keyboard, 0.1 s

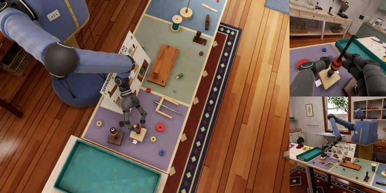R 8 1268 323, 34 48 -81, -82 -27 -50, 27, tips 0 -24 179, 15 27 178, -15 23 181. Base. Camera 1430, 3 93 36, 100 -3 0

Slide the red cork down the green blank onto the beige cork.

> z5 thumb 0 -2 0 index 0 2 0 middle 0 2 0
